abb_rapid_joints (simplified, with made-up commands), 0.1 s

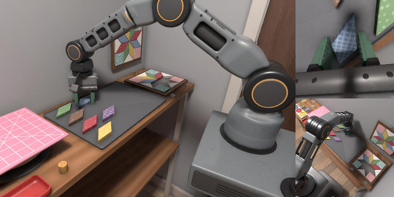R joints -6 52 73 0 56 58, 621 54 17, -1 -1 -100, 80 61 -1, 45. Torso joints 489. Camera 139 590 409, 34 -81 -47, -90 -43 7
MoveAbsJ [-5.5,52.0,72.9,-0.3,55.8,58.4], v10, fine, tool0;
g_MoveTo 45.0;
Set_torso [488.6];

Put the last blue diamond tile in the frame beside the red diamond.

MoveAbsJ [-5.6,52.1,72.9,-0.3,55.7,57.9], v10, fine, tool0;
g_MoveTo 37.0;
